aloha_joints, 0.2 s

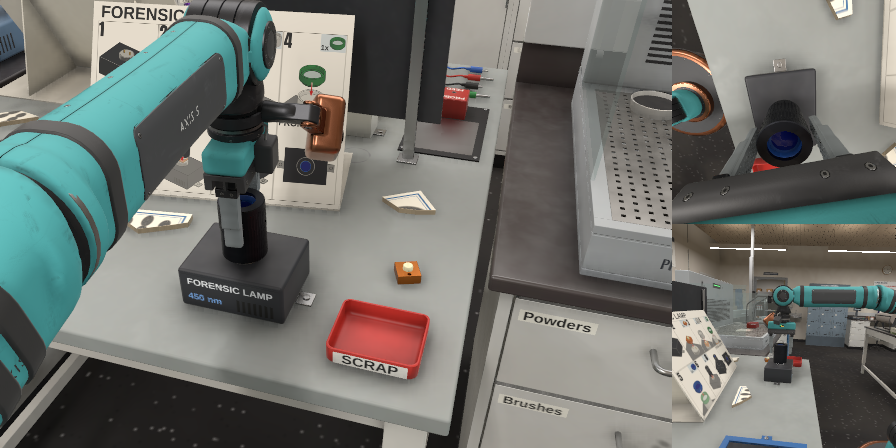R joints -27 1 91 0 88 89, 599 280 114, 0 0 -100, 88 48 0, 68. Camera 156 -203 561, 65 50 -57, 62 -79 2
[-0.480, 0.015, 1.590, 0.002, 1.535, 1.545, 0.62]

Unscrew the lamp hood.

[-0.481, 0.014, 1.593, -0.002, 1.532, 1.813, 0.62]
